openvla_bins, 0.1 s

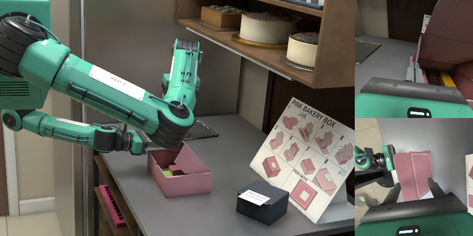R -2 -29 1629, -14 85 51, 94 -4 33, 75. L -51 91 1771, 92 8 37, 33 34 -88, 2. Base. Camera 794, 5 -94 -34

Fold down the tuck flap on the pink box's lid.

127 134 130 128 128 127 175 128 128 128 128 128 128 0 128 128 128
